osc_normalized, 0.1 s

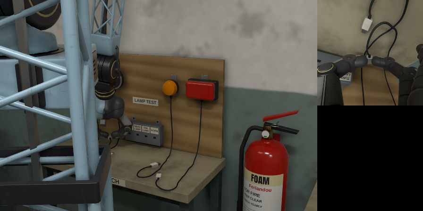R 629 -74 49, 39 2 -92, 6 100 4, 7, tips 0 -17 158, 30 107 170, 0 13 160, -30 108 170. Camera -628 -245 501, 96 0 -27, 0 -100 -2

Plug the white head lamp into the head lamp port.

[-0.020, -0.043, 0.007, -0.008, 0.002, -0.107, 1.00, 0.000, 0.000, 0.000, 0.000, 0.000, 0.000, 0.000, 0.000, 0.000, 0.000, 0.000, 0.000]
